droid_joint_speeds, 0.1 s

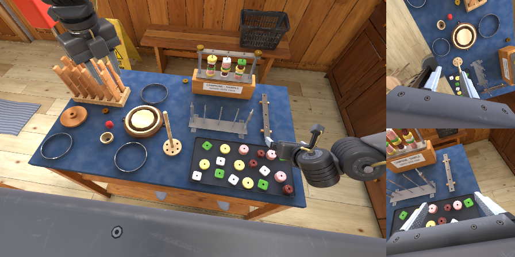R joints 87 45 -143 134 1 -76 -55, 456 -281 180, 71 -2 -71, -3 -100 0, 110. L joints 134 36 -127 118 -66 26 -142, 467 280 421, 0 0 -100, 78 -62 0, 44. Torso joints 874. Base. Head 7 58. Camera 119 8 756, 53 6 -85, 12 -99 0

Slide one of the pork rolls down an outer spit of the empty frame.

[-0.92, 0.28, 0.58, -0.03, 2.27, -0.14, -2.67, 0.36, 0.06, -0.02, 0.02, -0.01, -0.03, 0.07, 0.01, 0.60, -0.026, 0.000, 0.000, 0.00, 0.00, 0.00]
